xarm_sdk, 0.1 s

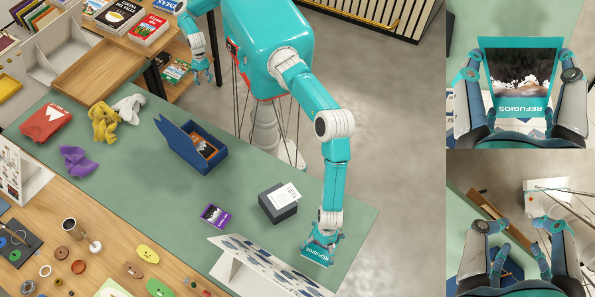R 255 -154 136, 3 6 -100, -65 76 3, 53, tips 0 -33 123, 34 0 123, 0 33 123, -33 0 123. L 96 765 111, 1 1 -100, -100 7 -1, 126, tips 0 76 121, 76 0 121, 0 -76 120, -76 0 121. Base. Camera 493 1189 1501, -12 -56 -82, -94 32 -8
right.set_servo_cartesian([254.6, -153.6, 136.1, 178.5, 3.4, -139.6])
right.set_gripper_position(359)
right.move_thumb(0.0, -33.2, 123.0)
right.move_index(33.5, 0.0, 123.0)
right.move_middle(0.0, 33.4, 123.0)
right.move_ring(-33.5, 0.0, 123.2)
left.set_servo_cartesian([96.5, 764.6, 111.0, -179.7, 0.6, -93.8])
left.set_gripper_position(850)
left.move_thumb(0.0, 76.3, 120.6)
left.move_index(75.7, 0.0, 120.7)
left.move_middle(0.0, -76.2, 120.4)
left.move_ring(-75.6, 0.0, 121.0)
base.move(0.0, 0.0, 0.0)

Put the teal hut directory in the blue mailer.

right.set_servo_cartesian([254.7, -153.8, 136.1, 178.5, 3.3, -139.6])
right.set_gripper_position(360)
right.move_thumb(0.0, -33.1, 123.0)
right.move_index(34.3, 0.0, 122.9)
right.move_middle(0.0, 33.4, 122.9)
right.move_ring(-33.4, 0.0, 123.2)
left.set_servo_cartesian([114.6, 716.5, 112.1, -179.7, 0.5, -102.4])
left.set_gripper_position(837)
left.move_thumb(0.0, 52.9, 126.5)
left.move_index(37.8, 1.0, 126.6)
left.move_middle(-1.0, -38.2, 126.4)
left.move_ring(-34.6, 1.0, 126.9)
